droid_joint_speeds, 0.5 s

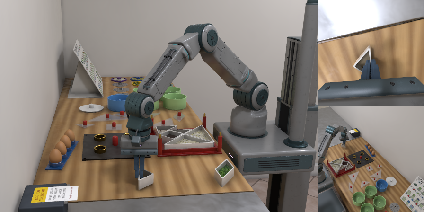R joints -28 45 12 81 -11 55 -39, 549 351 38, 0 0 -100, 99 -13 0, 2. Torso joints 457. Base. Camera 672 1470 609, -15 -94 -30, -99 15 2

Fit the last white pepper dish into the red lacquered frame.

[0.25, -0.49, 0.07, 0.43, 0.07, 0.06, -0.23, 1.00, 0.000, 0.000, 0.000, 0.000]
